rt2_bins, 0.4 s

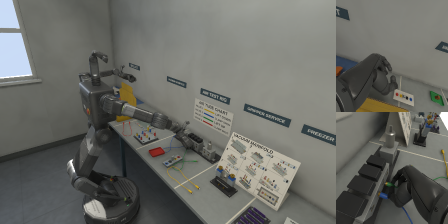R 555 -433 34, 47 14 -87, 1 -99 -15, 0, tips 17 36 106, 18 56 109, 6 45 63, -10 43 56, -22 42 51. L 514 446 371, 39 -66 -64, -86 -50 -1, 7, tips 18 -31 107, 18 -63 108, 6 -43 74, -10 -41 66, -21 -39 60. Base. Camera -371 -1340 924, 55 73 -41, 81 -59 3

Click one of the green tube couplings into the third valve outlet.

0 131 131 131 128 124 119 254 128 128 128 128 128 128 128 128 128 128 128 128 128 128 128 128 128 128 128 128 128 234 128 128 128 128 128 128 128 128 128 128 128 128 128 128 128 128 128 128
